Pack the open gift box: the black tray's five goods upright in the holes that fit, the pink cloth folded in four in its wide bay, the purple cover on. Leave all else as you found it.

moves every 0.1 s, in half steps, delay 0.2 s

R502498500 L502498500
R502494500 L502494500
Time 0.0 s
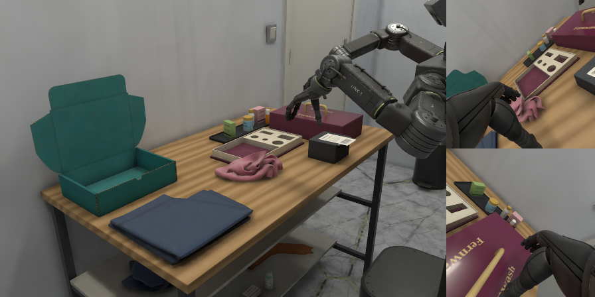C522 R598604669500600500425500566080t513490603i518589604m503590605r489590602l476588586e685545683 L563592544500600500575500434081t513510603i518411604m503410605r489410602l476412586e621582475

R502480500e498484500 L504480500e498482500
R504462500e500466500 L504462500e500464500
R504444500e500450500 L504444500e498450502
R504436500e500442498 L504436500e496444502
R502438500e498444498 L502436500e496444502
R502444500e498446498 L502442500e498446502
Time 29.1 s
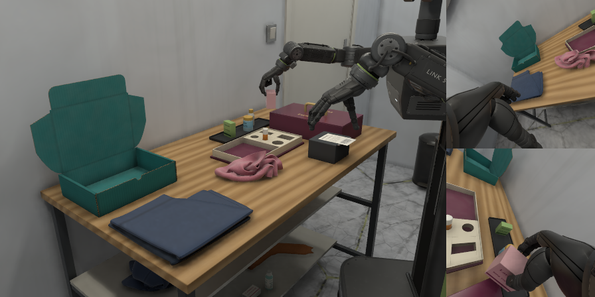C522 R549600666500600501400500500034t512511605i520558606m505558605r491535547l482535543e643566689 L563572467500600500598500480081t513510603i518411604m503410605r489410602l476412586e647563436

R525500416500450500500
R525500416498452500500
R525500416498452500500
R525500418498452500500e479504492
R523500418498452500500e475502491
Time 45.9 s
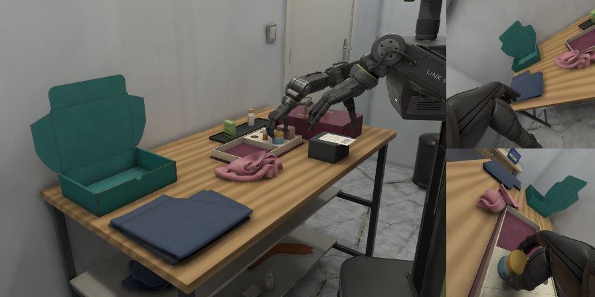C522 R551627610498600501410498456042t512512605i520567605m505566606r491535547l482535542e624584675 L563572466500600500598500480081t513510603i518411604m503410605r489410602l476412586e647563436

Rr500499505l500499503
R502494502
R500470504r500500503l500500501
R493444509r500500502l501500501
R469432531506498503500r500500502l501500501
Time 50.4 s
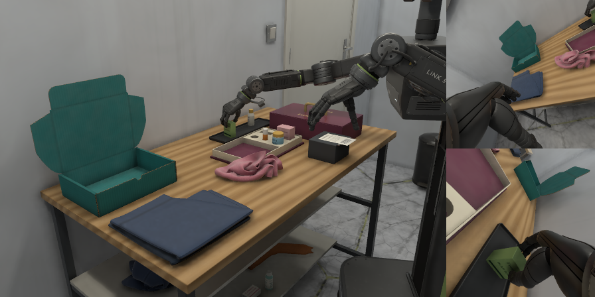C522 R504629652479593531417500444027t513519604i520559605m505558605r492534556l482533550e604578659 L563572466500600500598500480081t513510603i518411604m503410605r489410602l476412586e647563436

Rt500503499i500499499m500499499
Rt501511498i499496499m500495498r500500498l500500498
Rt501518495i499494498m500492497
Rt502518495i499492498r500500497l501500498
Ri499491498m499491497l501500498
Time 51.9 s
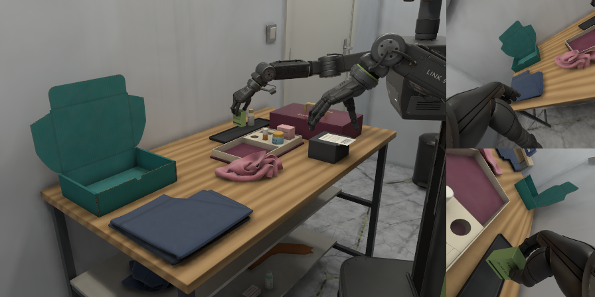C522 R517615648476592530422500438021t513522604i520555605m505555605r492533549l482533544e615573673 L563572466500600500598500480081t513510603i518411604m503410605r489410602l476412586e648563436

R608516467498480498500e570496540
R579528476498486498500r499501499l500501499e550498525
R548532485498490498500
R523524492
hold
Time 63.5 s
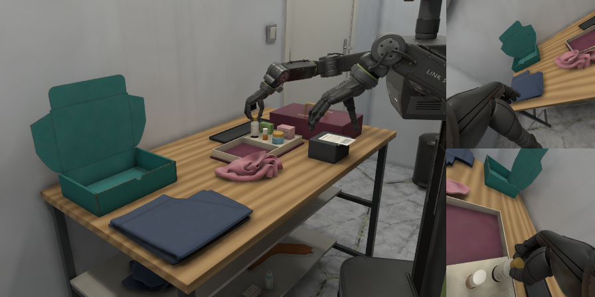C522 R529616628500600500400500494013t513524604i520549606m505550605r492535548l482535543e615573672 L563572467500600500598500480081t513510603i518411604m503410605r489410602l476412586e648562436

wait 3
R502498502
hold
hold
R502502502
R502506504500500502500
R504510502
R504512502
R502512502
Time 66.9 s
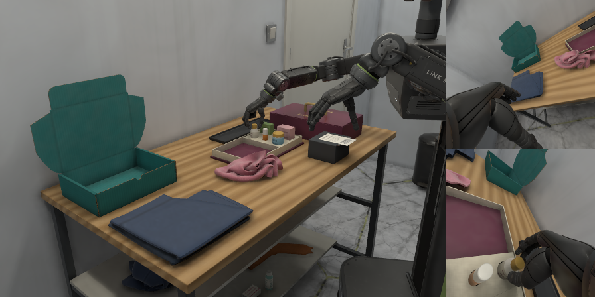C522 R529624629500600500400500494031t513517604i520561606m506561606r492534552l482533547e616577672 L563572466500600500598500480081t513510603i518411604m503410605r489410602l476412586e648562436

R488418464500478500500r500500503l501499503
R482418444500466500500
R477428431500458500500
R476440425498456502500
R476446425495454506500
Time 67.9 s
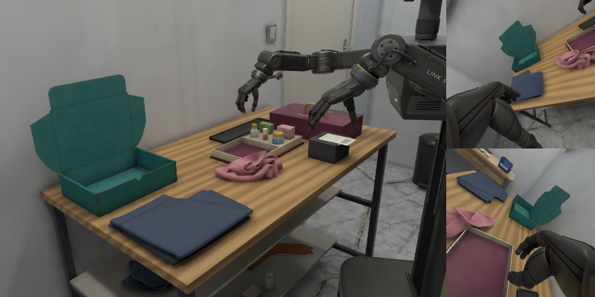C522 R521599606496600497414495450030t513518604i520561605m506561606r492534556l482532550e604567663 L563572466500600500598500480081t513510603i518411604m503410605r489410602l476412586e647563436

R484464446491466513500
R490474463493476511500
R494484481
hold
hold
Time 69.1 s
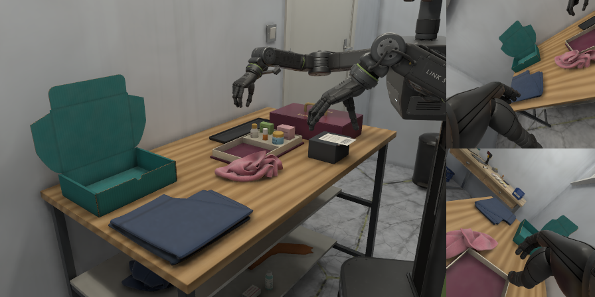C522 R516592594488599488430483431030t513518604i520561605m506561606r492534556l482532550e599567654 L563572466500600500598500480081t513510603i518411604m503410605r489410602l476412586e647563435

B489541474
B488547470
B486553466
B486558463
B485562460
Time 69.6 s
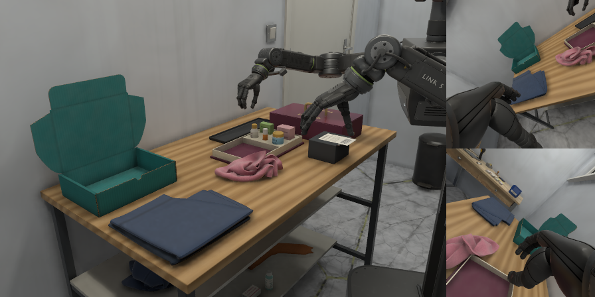C522 R521592587487598489425483437030t513518604i520561605m506561606r492534556l482532550e608567640 L556572456500600500596500472081t513510603i518411604m503410605r489410602l476412586e637563418

B484565458
B483566458
B484566458
B484565458
B485563459
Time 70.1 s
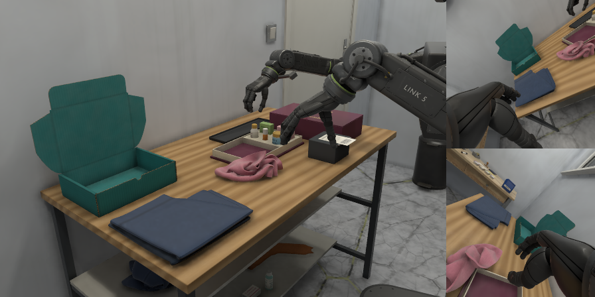C522 R526592575485599491416483448030t513518604i520561605m506561606r492534556l482532550e620567615 L542572440500600500591500458081t513510603i518411604m503410605r489410602l476412586e617563391

B485559462
B486554465
B487549469
B489543473
B491535477
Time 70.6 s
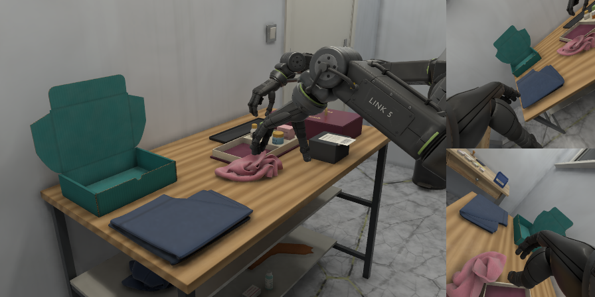C522 R530592562484599493409483461030t513518604i520561605m506561606r492534556l482532550e629567588 L526572426500600500584500445081t513510603i518411604m503410605r489410602l476412586e593562367

B493527482
B495519488
B497510494
hold
hold
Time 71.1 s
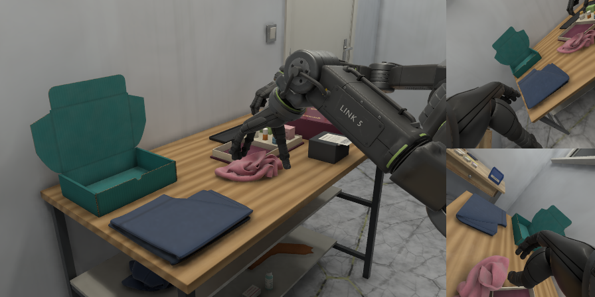C522 R531592555484599495407483468030t513518604i520561605m506561606r492534556l482532550e632567573 L517572420500600500579500439081t513510603i518411604m503410605r489410602l476412586e579562356

hold
hold
hold
hold
Li501500500r500507501l500501501
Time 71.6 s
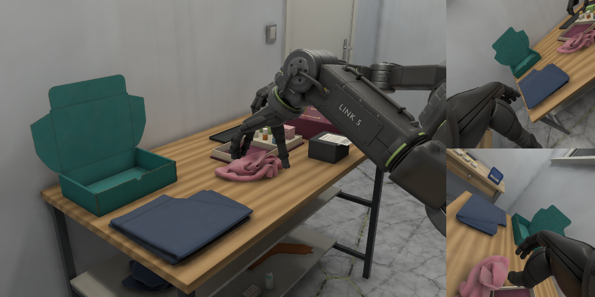C522 R531592555484599494407483469030t513518604i520561605m506561606r492534556l482532550e632567573 L517572420500600500579500439081t513510603i518411604m503410605r489410602l476412586e579563355

Lm501500500r500532497l501517506
Li502500500m502500500r501553476l505544499
Lr502545460l506552476
Lr501521460l504533460
hold
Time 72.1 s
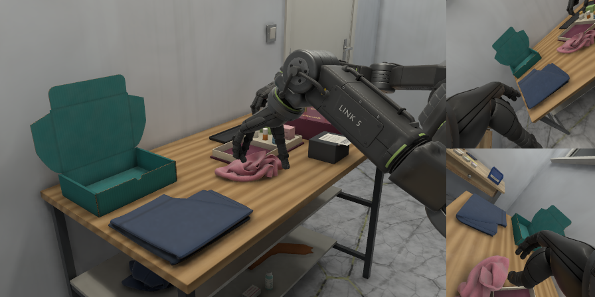C522 R531592555484599495407483468030t513518604i520561605m506561606r492534556l482532550e632567573 L517572420500600500579500439081t513510603i519411604m504410605r490445597l478434592e579563355

Ll500499485
Lr500499497
R504512500t500497500i500503500m500502499 Lr500500498
R502536500
R502566500m500502500
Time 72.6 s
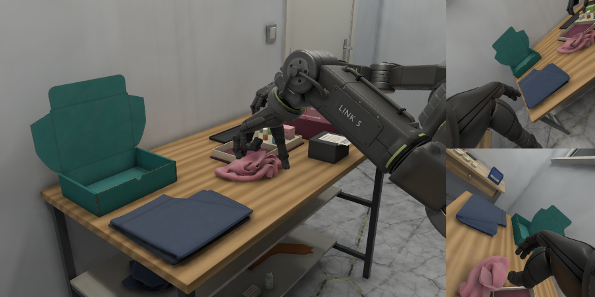C522 R531592555484599495407483468030t513518604i520561605m506561606r492534556l482532550e632567573 L517572420500600500579500439081t513511603i520411604m505410605r491466557l482467551e579563355

R500594498
R500608498
R498608498
R498596498
R496580496
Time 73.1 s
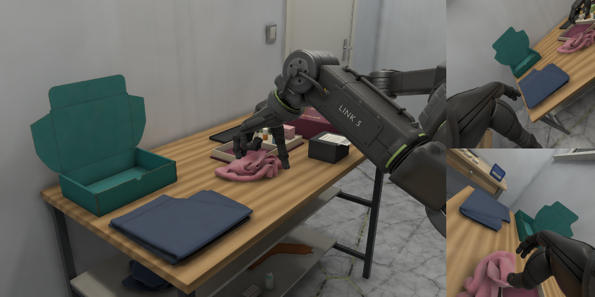C522 R531606554484599494407483468036t513515604i520564605m506564605r492534556l482532550e633574571 L517572420500600500579500439081t513511603i520411604m505410605r491466555l482467550e579563355

R494566495500502502500
R494556497
R494542497e491514487
R498526500
hold
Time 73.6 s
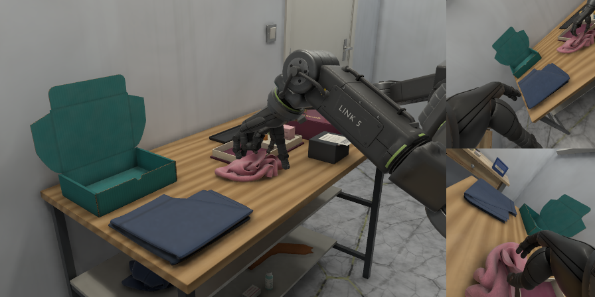C522 R529623554483598494407482469036t513515604i520564605m506564605r492534556l482532550e632583567 L517572420500600500579500439081t513511603i520411604m505410605r491466555l482467550e579563355

hold
hold
hold
Rt500506500i500496500m500495500 Lt500495501i500508501m500506500
Lt500489501i500514501m500511500
Ri500496500m500495500 Lt500489501i500513500m500512500
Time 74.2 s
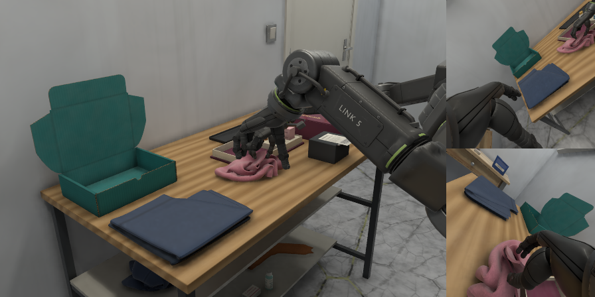C522 R529626554483598494407482469036t513515604i520564605m506564605r492534556l482532550e631583567 L517572420500600500579500439081t513510603i520412604m505411605r491466555l482467550e579562355

Rt500504500i500496500m500495500 Lt500488500i500510500m500512500
Rt500504500i500496500m500495500 Lt500495500i500505500m500505500
Rt500504500i500496500m500495500 Lt500495500m500505500
Rt500504500i500496500m500495500 Lt500496500i500502500m500502500
Rt500504500i500496500m500495500 Lt500490500i500505500m500504500r500500499l501500498
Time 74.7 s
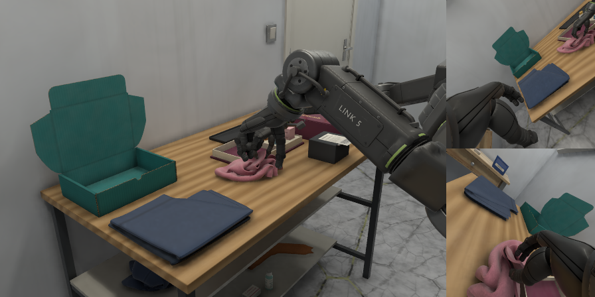C522 R529626554483598494407482469020t513523605i520557605m506555605r492534556l482532550e632583567 L517572420500600500579500439055t513495605i520429605m505426605r491466555l482467550e579562355

Rt500504500i500496500m500495500 Lt500499500i500501500m500501500r501500500l501500500
Rt499504500i500496500m500495500 Lt500501500i500499500
Rt499504500i500496500m500494500 Lr500500501
Rt500505500i500496500m500494500
Rt500505500i500496500m500494500 Li500499500
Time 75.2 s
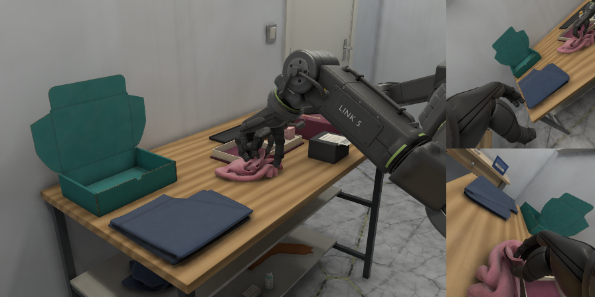C522 R529626554483598494407482469007t513529605i520551605m506547606r492534556l482532550e632583567 L517572420500600500579500439049t513491605i520431605m505429605r492466555l483467550e579562355

Rt500505500i500495500m500494499
Rt500507500i500495500m500494499
Rt500508499i500495500
Rt500504498i500494499m499496498
Ri499493498
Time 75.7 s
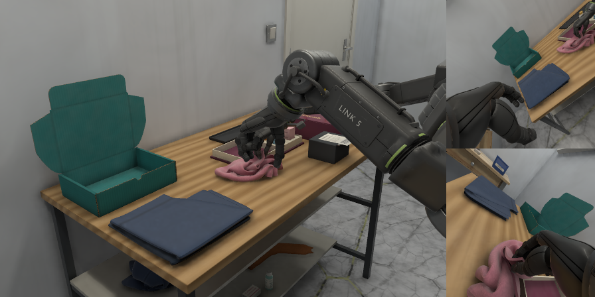C522 R529626554483598494407482469000t513531606i521545606m507543608r492534556l482532550e632583567 L517572420500600500579500439050t513492605i520430605m505429605r492466556l483467550e579562355

Rt500514496i498495498m498491496r500500499l500500499
Rt502523493i497494497m498489494r500500497l500500498
Rt503529490i496491496m498487493
Rm498486492r500500498l501500498
Rr500500498l501500498
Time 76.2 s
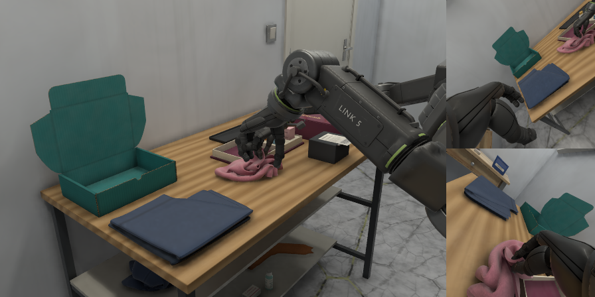C522 R529626554483598494407482469000t512532606i521543606m506542607r492534554l482533549e632583567 L517572420500600500579500439050t513492605i520430605m505429605r492466556l483467550e579562355

Rr500500498
R502488500r500500498l500500498 L504504515502498498500
R502468500r500500498l500500498 L508514539509496495500e481508510
R504442500r500500498 L510526572517492492500e470516515
R504422500r499500498l500501498 L514536598523490488500e459518522
R504406498500504502500r499500498 L516542616528488487500e455510523
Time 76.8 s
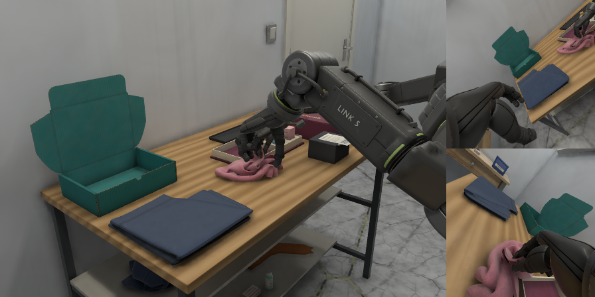C522 R529625554483598494407482469000t512533606i520544606m505542607r492534551l483533546e631583567 L517573422501600502579500439050t513492605i520430605m505429605r492466556l483467550e578563355

R506396499500508502500r500501498 L517546624530486485500e451504527
R508386499500512504500l500501499 L519548627530486485500e446492532
R510376499500518504500r500501499 L521548627530486485500e444482532
R512370497499522506500 L521548627530486485500
R514366498499526508500r499501499l500501500 L519550627532486485500
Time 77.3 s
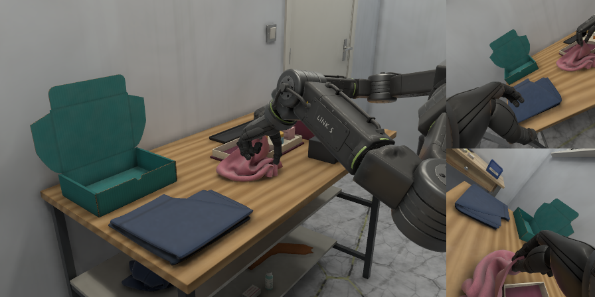C522 R529606554482598495406481473000t512533606i520544606m505542607r492535548l482534543e632574571 L519582446510597520585502447050t513492605i520429605m505429605r492466556l483467550e568564361

R514362498499526508500 L518550629532486485500
R514362498499528508500e501434508 L518550629532486485500e424418574
R516362498499528508500e497430506 L519550627532486485500e420404592
R519364496501528510500e498430504 L519550627532486485500e419404614
R525370495501530510500e502434498 L521552625532486485500e422426630
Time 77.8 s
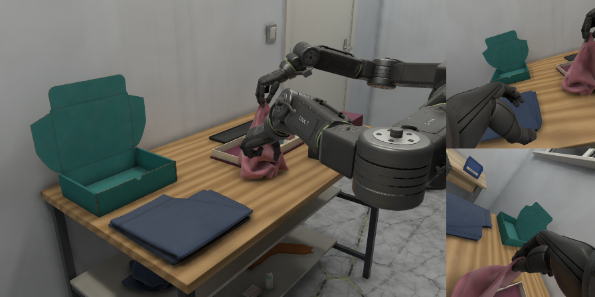C522 R531578553476597499403476490000t512533606i520544606m505542607r491536547l482535543e633562574 L523592473517590541590503457050t513492605i520429605m505429605r492466556l483467550e554553371

R535376494501532510500e506434505 L523552625530486485500e429460641
R553400492499534510500e525432509 L524548619530488485500e438490630
R574436490499534510500e552436520 L521540603526490487500e453502622
R576478488499528510500e562448523 L518528576521494490500e468502589
R559512492499520506500e554466520 L513514544513496495500
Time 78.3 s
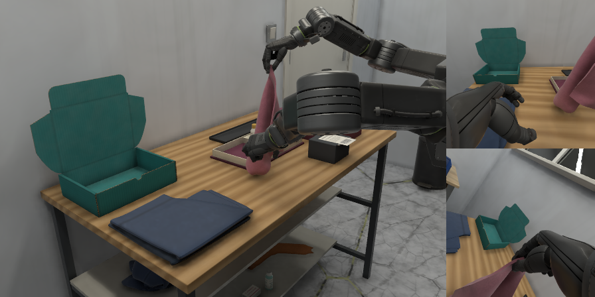C522 R536552553470595505405470511000t512533606i520544606m505542607r491536547l482535543e635548575 L525603499520577560594501467050t513492605i520429605m505429605r492466556l483467550e539539396

R537526494e535480512
R516522498e517492506
R506512497e508498503 L500500500
hold
R504500498500500500500
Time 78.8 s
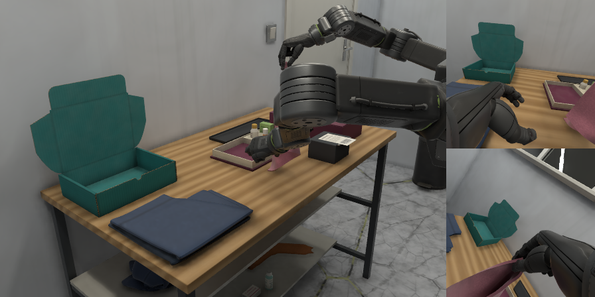C522 R547552551466594509409465524000t512533606i520544606m505542607r491536547l482535543e645541579 L528606509521571568595500470050t513492605i520429605m505429605r492466556l483467550e535540407

hold
hold
hold
hold
hold
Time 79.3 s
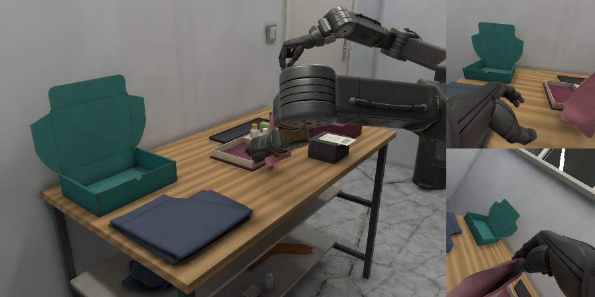C522 R547552551467594509409466525000t512533606i520544606m505542607r491536547l482535543e645540579 L528606509521570568595500470050t513492605i520429605m505429605r492466556l483467550e535540407

hold
hold
hold
hold
hold
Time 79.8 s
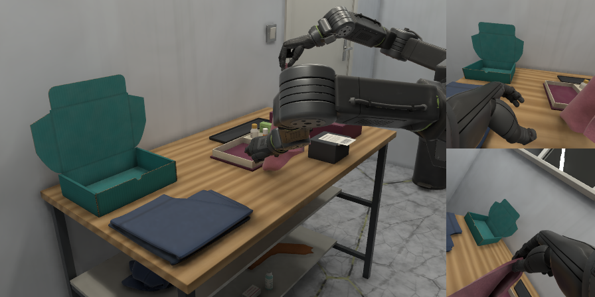C522 R547552551467594509409466525000t512533606i520544606m505542607r491536547l482535543e645540579 L527606509521571568595500470050t513492605i520429605m505429605r492466556l483467550e535540407

hold
hold
hold
hold
hold
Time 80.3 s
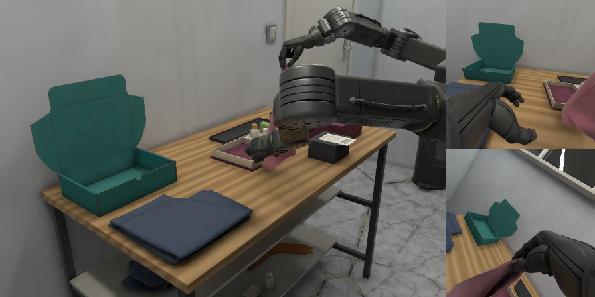C522 R547552551467594509409466524000t512533606i520544606m505542607r491536547l482535543e645540579 L527606509521571568595500470050t513492605i520429605m505429605r492466556l483467550e535540407

hold
hold
hold
hold
hold
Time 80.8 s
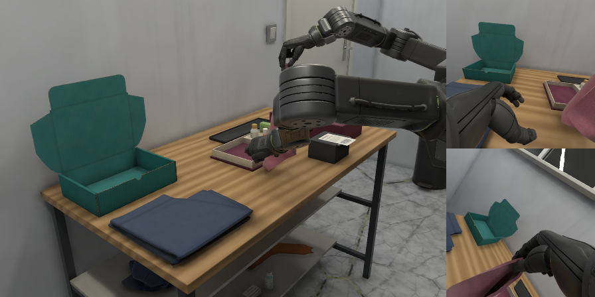C522 R547552551467594509409466524000t512533606i520544606m505542607r491536547l482535543e645540579 L527606509521571568595500470050t513492605i520429605m505429605r492466556l483467550e535540407

hold
hold
hold
hold
hold
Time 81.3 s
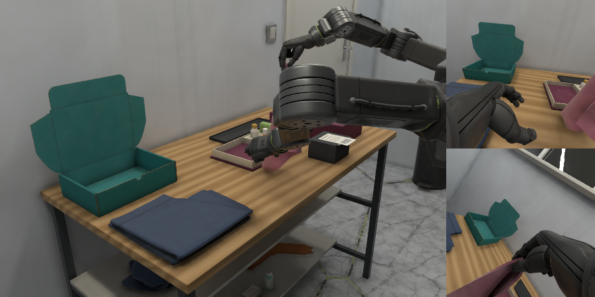C522 R547552551467594509409466524000t512533606i520544606m505542607r491536547l482535543e645540579 L527606509521571568595500470050t513492605i520429605m505429605r492466556l483467550e535540407

hold
hold
hold
hold
hold
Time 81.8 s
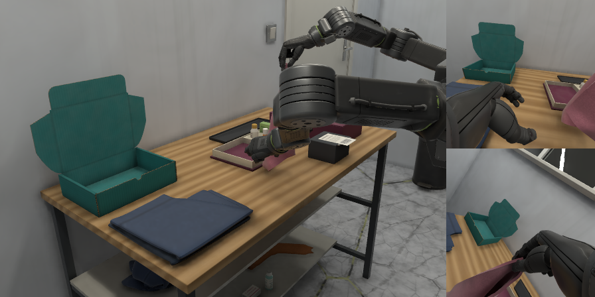C522 R547552551467594509409466524000t512533606i520544606m505542607r491536547l482535543e645540579 L527606509521571568595500470050t513492605i520429605m505429605r492466556l483467550e535540407

hold
hold
hold
hold
hold
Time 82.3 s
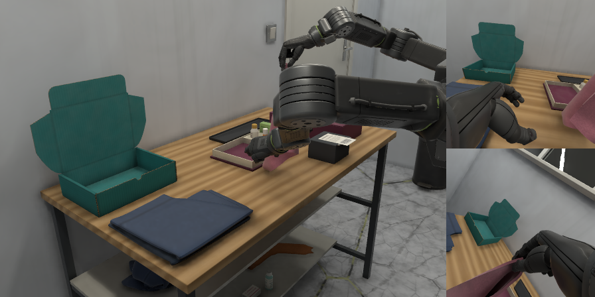C522 R547552551467594509409466524000t512533606i520544606m505542607r491536547l482535543e645540579 L527606509521571568595500470050t513492605i520429605m505429605r492466556l483467550e535540407

hold
hold
hold
hold
hold
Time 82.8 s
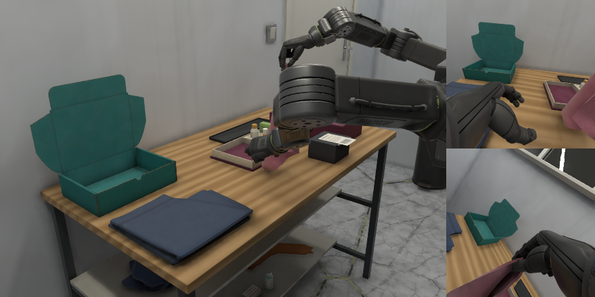C522 R547552551467594509409466524000t512533606i520544606m505542607r491536547l482535543e645540579 L527606509521571568595500470050t513492605i520429605m505429605r492466556l483467550e535540407

hold
hold
hold
hold
hold
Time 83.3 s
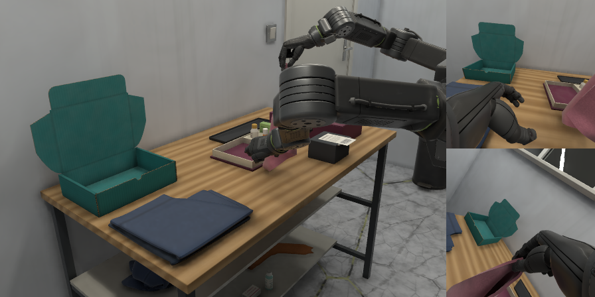C522 R547552551467594509409466524000t512533606i520544606m505542607r491536547l482535543e645540579 L527606509521571568595500470050t513492605i520429605m505429605r492466556l483467550e535540407

hold
hold
hold
hold
hold
